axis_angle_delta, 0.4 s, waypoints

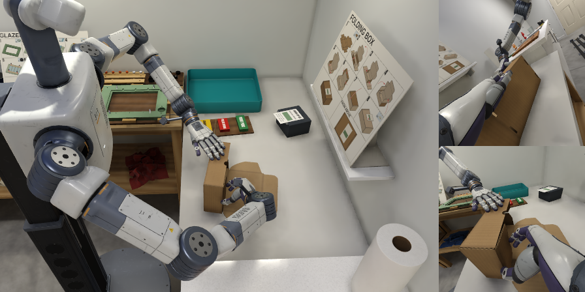R 479 0 879, -62 34 -71, 48 88 1, 54, tips 15 13 124, 24 84 126, 6 79 125, -10 40 66, -21 39 59. L 419 187 888, 19 -39 -90, -37 82 -43, 30, tips 56 -104 74, 27 -144 96, 6 -153 102, -19 -145 98, -40 -123 85. Base. Camera 328 -779 1854, 11 72 -68, 99 -15 1

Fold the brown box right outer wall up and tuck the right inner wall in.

right position: -2.0 0.0 -0.2; rotation: -0.06 0.06 1.00 8.6; gripper: 4.1; thumb: 1.1 0.4 0.0; index: -0.1 -1.7 -0.2; middle: 0.0 0.0 0.0; ring: 0.0 0.0 -0.1; little: 0.0 0.0 0.0
left position: 0.0 0.4 -2.2; rotation: 0.78 0.54 0.32 6.3; gripper: 1.5; thumb: 0.1 0.0 0.0; index: -0.8 2.3 1.9; middle: -0.3 1.3 1.2; ring: 0.2 0.2 0.2; little: 0.0 0.0 0.0
base: 0.0 0.0 0.0
